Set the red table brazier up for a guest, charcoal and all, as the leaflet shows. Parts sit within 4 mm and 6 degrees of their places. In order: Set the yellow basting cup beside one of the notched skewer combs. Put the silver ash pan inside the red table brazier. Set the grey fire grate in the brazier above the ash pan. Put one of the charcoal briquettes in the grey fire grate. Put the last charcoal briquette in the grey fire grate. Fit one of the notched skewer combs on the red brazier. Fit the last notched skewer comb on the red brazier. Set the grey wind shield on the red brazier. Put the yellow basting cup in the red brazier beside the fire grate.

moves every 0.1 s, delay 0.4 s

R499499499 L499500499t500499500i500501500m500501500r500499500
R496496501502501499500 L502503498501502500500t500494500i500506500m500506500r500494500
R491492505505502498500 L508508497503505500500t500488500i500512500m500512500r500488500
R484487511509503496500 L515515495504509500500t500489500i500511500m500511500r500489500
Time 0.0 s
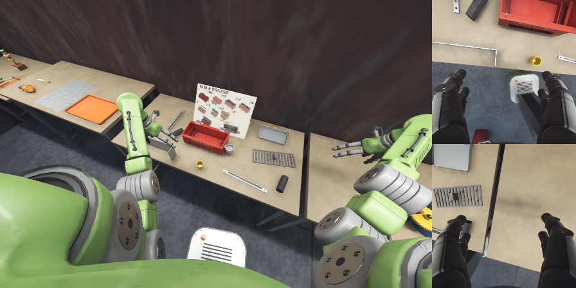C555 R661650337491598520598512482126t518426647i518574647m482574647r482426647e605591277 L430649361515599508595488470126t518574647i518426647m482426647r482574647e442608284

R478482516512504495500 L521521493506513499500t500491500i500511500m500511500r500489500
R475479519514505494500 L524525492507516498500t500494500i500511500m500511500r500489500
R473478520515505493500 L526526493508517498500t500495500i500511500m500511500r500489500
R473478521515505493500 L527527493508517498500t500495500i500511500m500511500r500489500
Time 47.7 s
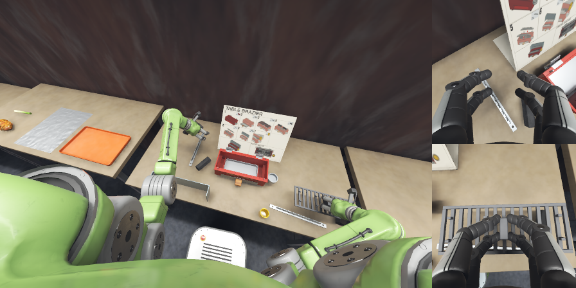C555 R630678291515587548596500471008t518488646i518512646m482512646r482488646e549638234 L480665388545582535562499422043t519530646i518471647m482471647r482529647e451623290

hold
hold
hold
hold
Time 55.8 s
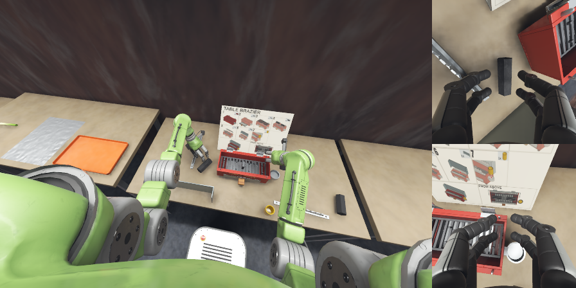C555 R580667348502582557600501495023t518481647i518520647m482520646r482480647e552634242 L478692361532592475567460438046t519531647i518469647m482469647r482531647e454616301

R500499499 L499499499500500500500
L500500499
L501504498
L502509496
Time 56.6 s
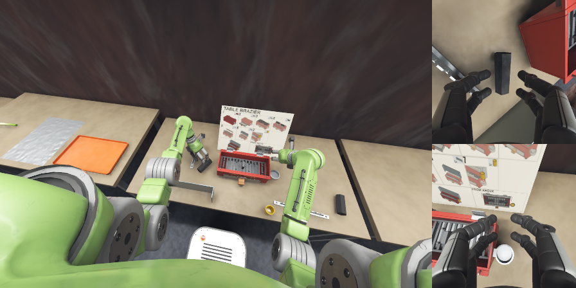C555 R584666349502581558600500496023t518481647i518520647m482520646r482480647e553634243 L478694359531591472567458439046t519531647i518469647m482469647r482531647e455616302

L504511495t500492500i500509500m500509500r500491500
L502507496t500498500i500503499m500503499r500497499
L501503498t500492498i500512497m500512497r500488497
Lt500486496i500521493m500521493r500479493
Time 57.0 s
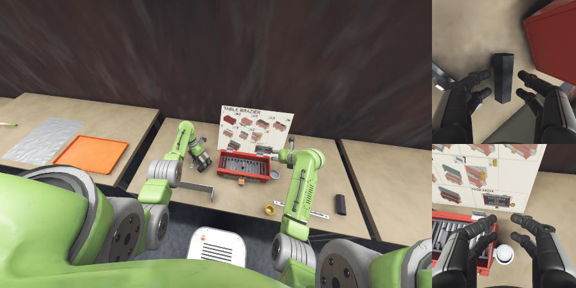C555 R584666349502581558600500496023t518481647i518520647m482520646r482480647e553634243 L480702356531591471567458439045t519530647i518469647m482469647r482531647e456619302

Lt500481494i500527490m500527490r500473490
hold
hold
L500494499e500501497
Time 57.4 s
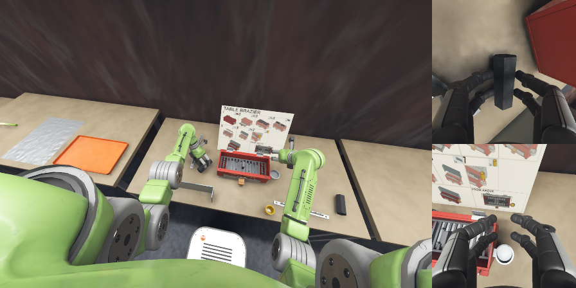C555 R583666349502581558600500496023t518481647i518520647m482520646r482480647e553634243 L481704356531591472567458439033t519525646i518476646m482476646r482524646e456620301

L500487499e500500496
L501477499501502501500
L502468499501504501500
L503459499501507501500
L504454500502509502500
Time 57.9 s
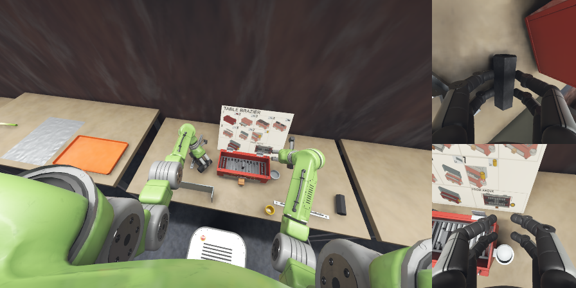C555 R584666349502581558600500496023t518481647i518520647m482520646r482480647e553634243 L481703356531591472567458439030t519524646i518477646m482477646r482523646e456620301

L507452500503512503500
L510454499503514503500
L516463498503515503500
L521474497503516503500
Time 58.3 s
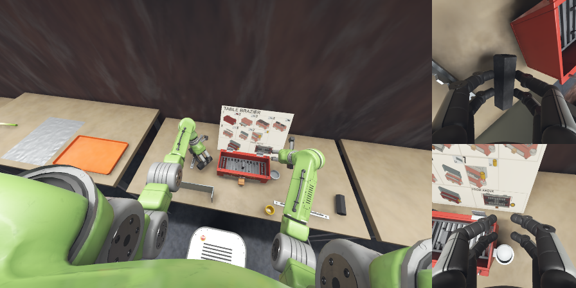C555 R584666349502581558600500496023t518481647i518520647m482520646r482480647e553634243 L482689356528592472564460434030t519524646i518477646m482477646r482523646e457615298

L527485495504517503500
L532492494504517502500
Re500499501 L534496493504518502500e518505499
L534496493505518501500e518505498
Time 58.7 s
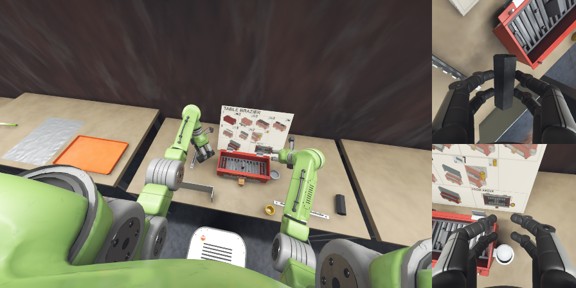C555 R584666349502581558600500496023t518481647i518520647m482520646r482480647e553634243 L487672356518594472551467420030t519524646i518477646m482477646r482523646e462607297

Re500499501 L533496494506518501500e518504497
L533496494506517501500
L531499493506517501500
L529502494506518500500
